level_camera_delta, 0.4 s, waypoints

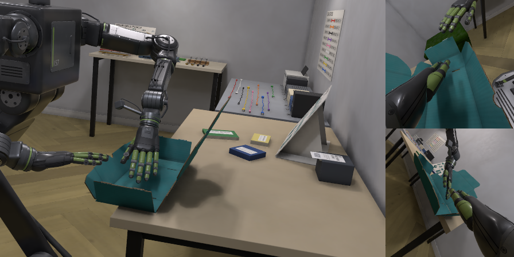R -254 476 1080, 54 83 13, 66 -51 55, 30, tips 56 104 74, 27 143 97, 4 154 101, -17 145 98, -39 121 88. L -120 491 1280, -10 99 4, -7 -5 100, 28, tips 56 -104 74, 27 -144 97, 4 -150 106, -17 -145 97, -40 -121 88. Base. Camera 1293, 3 26 97, 99 -11 0

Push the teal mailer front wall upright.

R501500500500500500499t500500500i500500500m500500500l500502497 L513483571505480527502t500500501i500501501m500497497r500500500l499498497 B500500500
